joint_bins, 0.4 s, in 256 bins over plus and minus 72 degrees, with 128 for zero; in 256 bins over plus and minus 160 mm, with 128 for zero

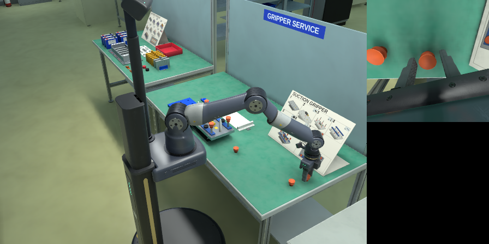R joints 37 78 42 0 60 38, 562 -378 26, 0 0 -100, 96 27 0, 46. Torso joints 582. Base. Camera -483 -1179 1140, 37 76 -54, 88 -46 -5

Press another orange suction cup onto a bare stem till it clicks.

128 129 127 128 128 128 106 128 128 128 128
